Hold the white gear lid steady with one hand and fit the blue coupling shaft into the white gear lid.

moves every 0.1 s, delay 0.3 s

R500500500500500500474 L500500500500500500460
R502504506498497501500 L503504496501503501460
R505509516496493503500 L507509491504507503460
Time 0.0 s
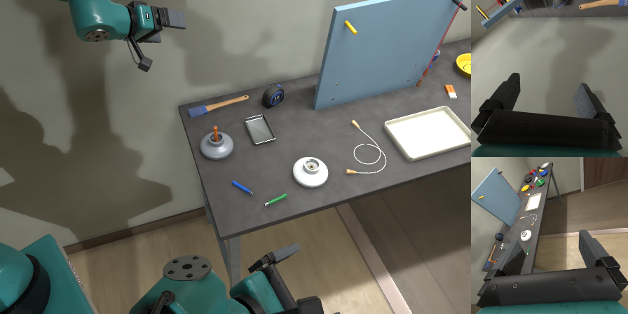C553 R523631298577539551546521414094 L458631456569549553429561536094

R509517528493487506500 L512517484506512505460
R512522539491482508500 L516523478508517507460
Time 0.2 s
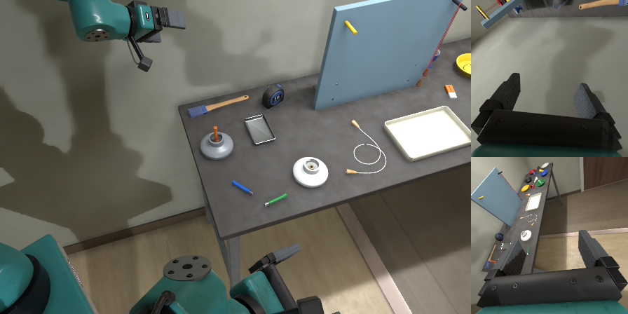C553 R523632299576540551548520414084 L458632455570549553430561537084

R513526545490479508500 L519527475509520508466
R512527545491478508500 L520529473509522508500
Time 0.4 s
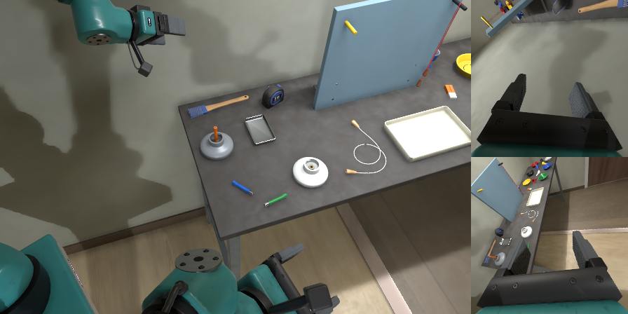C553 R525635304569546556554518418068 L460635452572549549431556546066

R513527545492477508500 L520529473509522508500
R512525545494476507500 L519529474508522508500
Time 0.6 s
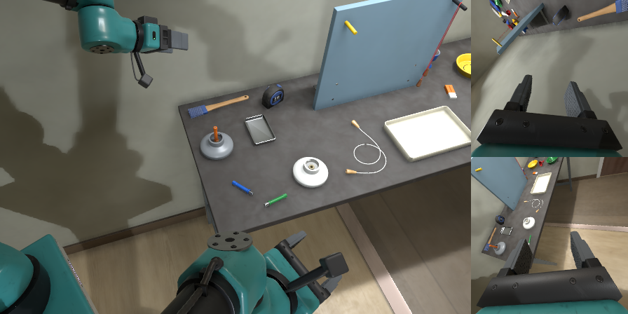C553 R528641314557554562565516426068 L464641447576550541436548560048

R512525545496476506500 L518529474508522507500
R512525546498476506500 L518529474508522507500
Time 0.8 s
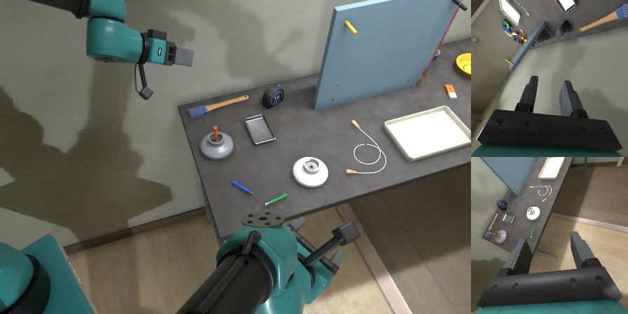C553 R531647324542561567576517438068 L469647441579552532445540573032

R512525545499476505500 L517530474507522507500
R512525544500475504500 L518530474507522507500
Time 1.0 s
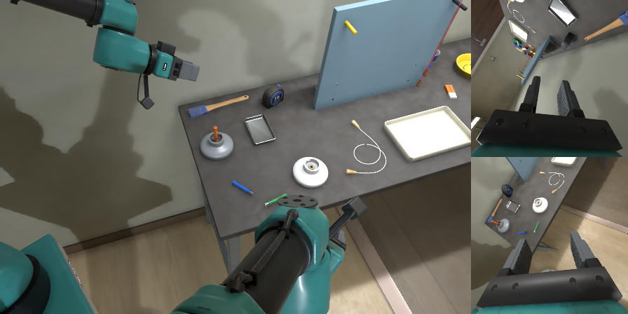C553 R534653334526565571585519451068 L473654435581555521456532584032

R512526544501475504500 L517531475507522507500
R512526544503476503500 L517531474507523507500
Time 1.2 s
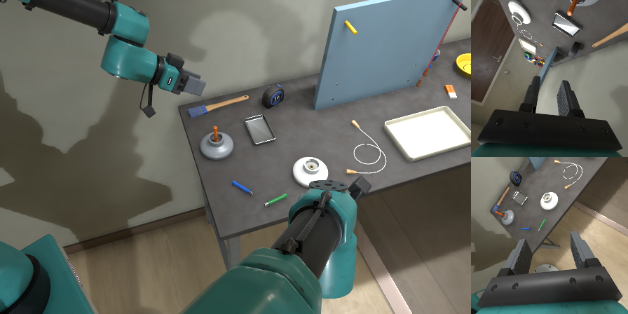C553 R537658344510567574592522467068 L476660429581558511469525592032

R511526544504476502500 L516531475507523506500
R511526543505477501500 L516531475507522506500
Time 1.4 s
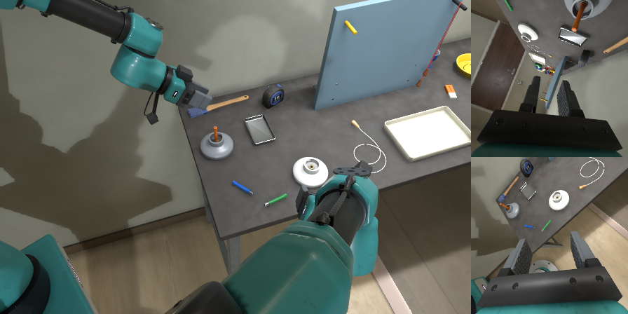C553 R539664353494567574596525486068 L480667423579562501484518597032

R510526543507477500500 L516532476506521507500
R510527543508477500500 L516532476506521507500
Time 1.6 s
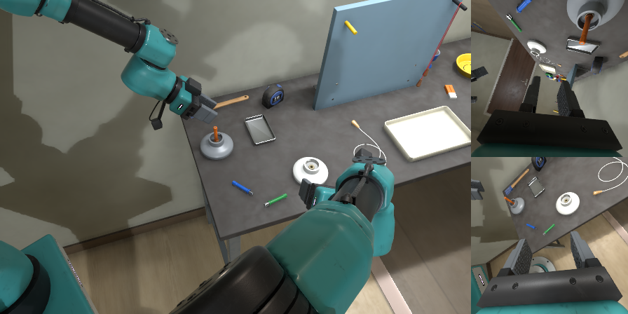C553 R542670363479564574596527504068 L484674418575566491501512599032

R510528543509478498500 L515533478506521506500
R510528542510479497500 L515533479506520505500
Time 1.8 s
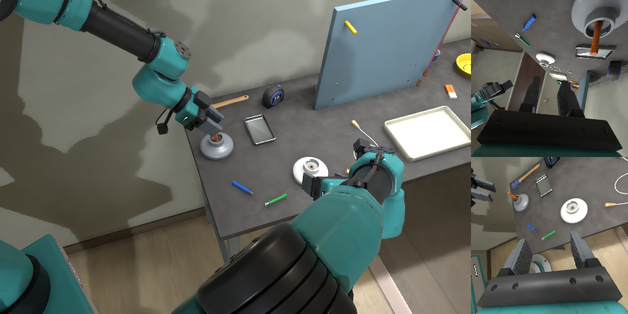C553 R544676372466561572594527523068 L487681412569570482517508598032

R508528541510481496500 L514534479505519505500
R507528539510482495500 L512533481505516505500
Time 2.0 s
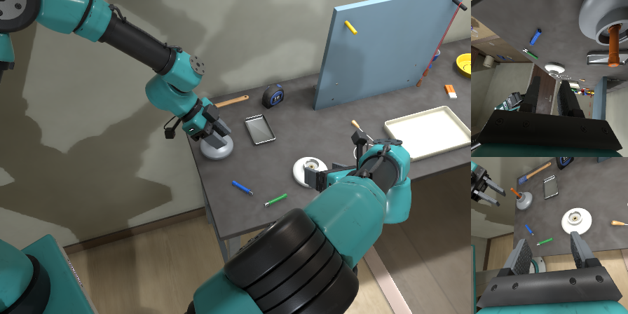C553 R547682381454557568589523540068 L490688407562574475532504595032

R505527535510485494500 L510531484504513504500
R503528531510488494500 L509529488503510503500
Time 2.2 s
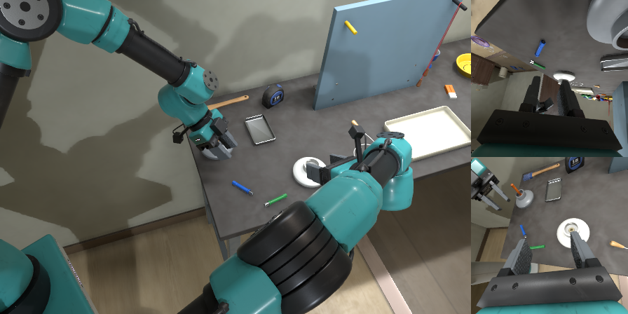C553 R549688391445553564582517555068 L494696403555578470546502589032

R500523525508492495500 L507524492502507502500
R498517516505496497500 L504517495
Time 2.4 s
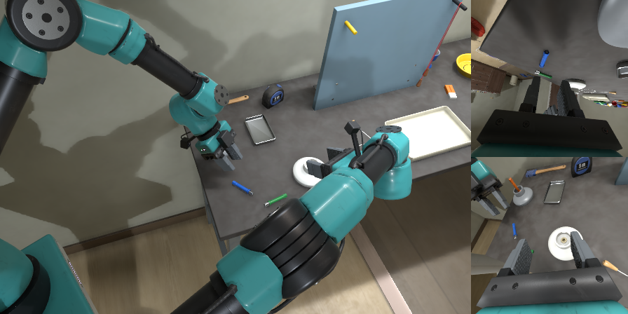C553 R550694398440551561575510566068 L496703399550580467555501584032

R498509508 L502509497501501500500
R499504503 L501504499
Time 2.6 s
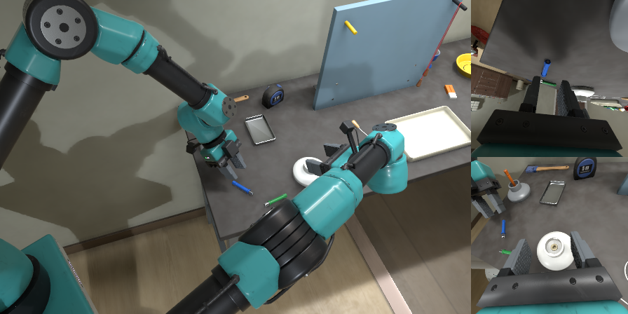C553 R550700404437550560570503571068 L497708397546582465560500580032

R500501501
hold
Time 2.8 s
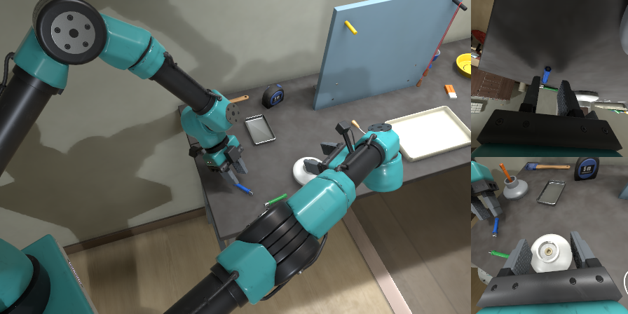C553 R550702406437550560569500572068 L498711396546582465560500580032

hold
hold
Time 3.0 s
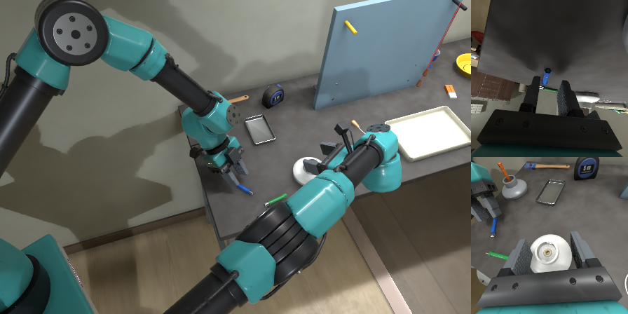C553 R550702406437550560569500572068 L498711396546582466560500580032

R496503499500498499500 L501503497
R492507498500496499500 L501506495500501500500
R492508498500496500500 L500508495
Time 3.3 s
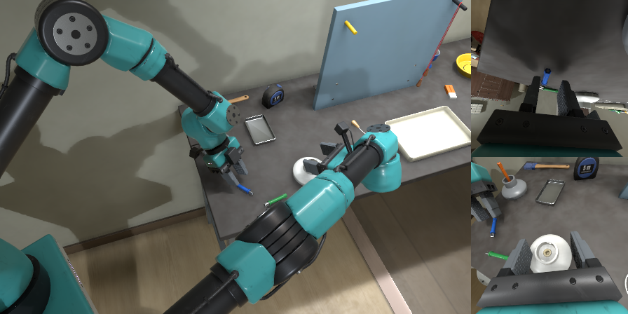C553 R550702406438550560570500572068 L498711396546582466560500580032

R495508499500497500500 L500507496
R497506499 L500506498
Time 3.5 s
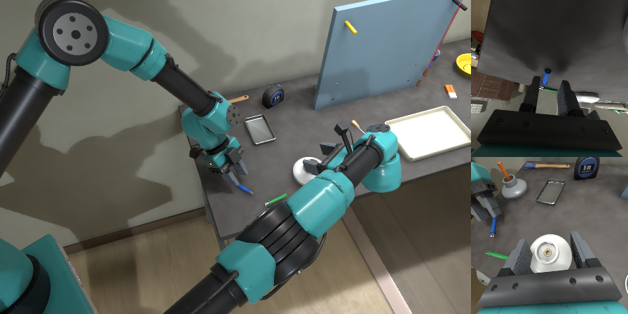C553 R549703406437550559568500573068 L498712395546582465560500580032

R498504500 L500504499
R500502500
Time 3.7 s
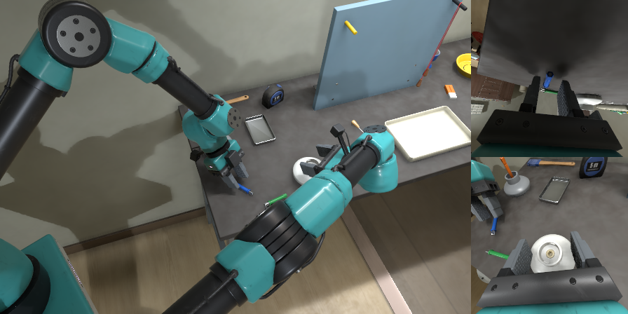C553 R547705405435550557566500575068 L498713394546582465561500579032

hold
hold
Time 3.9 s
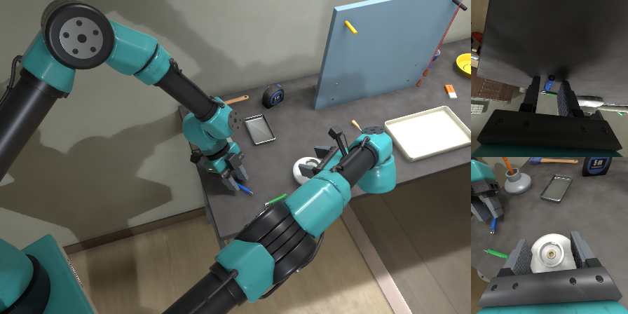C553 R547706405435550557565500576068 L498715394546582465561500579032

hold
L501501500
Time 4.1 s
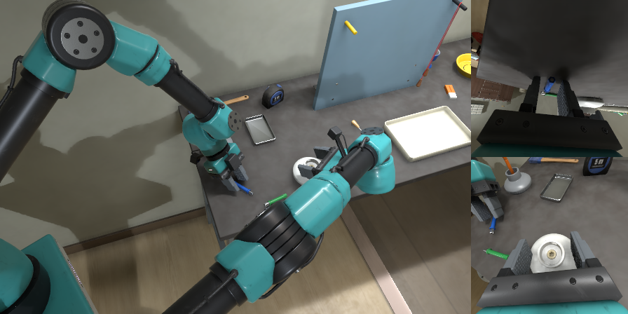C553 R547707405435550557565500576068 L498715394546582465561500579032

L501502500
L500500500
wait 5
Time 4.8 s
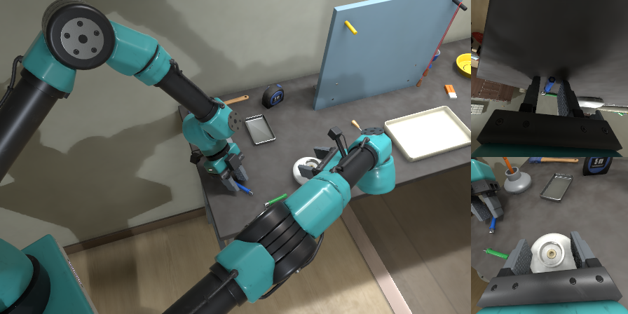C553 R547707405435550557565500576068 L498715394546582465561500579032

R500500500500500500460 L501500500500500500468
R500500500500500500460
R500500500500500500460
R500500500500500500460
